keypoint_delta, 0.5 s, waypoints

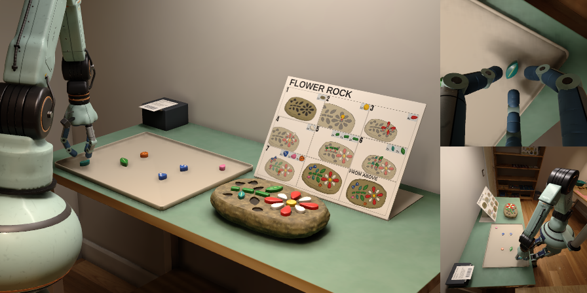R -403 705 1860, 0 100 0, -70 0 72, 33, tips 0 -25 146, 21 12 146, -21 12 147. Base. Camera 753, 0 35 94, 100 0 0

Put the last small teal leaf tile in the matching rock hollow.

R500524501494499505506500493t500503499i496498499m504498499 B500500500
